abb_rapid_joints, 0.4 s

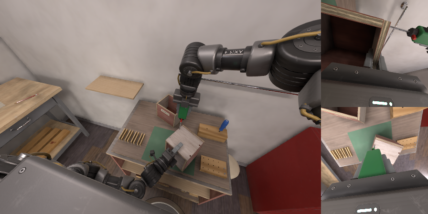R joints 109 -8 -114 78 -67 24 -4, 531 35 359, 1 1 -100, 2 -100 -1, 42. L joints 13 22 -86 104 55 -8 -76, 432 10 196, 88 -48 0, 0 0 100, 11. Torso joints 909. Base. Camera 123 25 806, 66 21 -72, 30 -95 0
T_ROB_R: MoveAbsJ [109.4,-8.5,-114.0,77.6,-67.1,23.9,-4.1], vmax, fine, tool0;
T_ROB_R: g_MoveTo 41.8;
T_ROB_L: MoveAbsJ [13.1,22.1,-85.8,104.0,55.3,-8.3,-75.8], vmax, fine, tool0;
T_ROB_L: g_MoveTo 10.7;
Set_torso [909.0];
Set_base [0.0,0.0,0.0];

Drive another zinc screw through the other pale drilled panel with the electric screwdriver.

T_ROB_R: MoveAbsJ [108.2,-8.6,-114.6,77.1,-66.6,23.2,-4.1], vmax, fine, tool0;
T_ROB_R: g_MoveTo 31.7;
T_ROB_L: MoveAbsJ [13.3,22.0,-85.8,103.5,55.1,-8.0,-75.7], vmax, fine, tool0;
T_ROB_L: g_MoveTo 0.0;
Set_torso [908.0];
Set_base [-0.2,0.0,0.0];
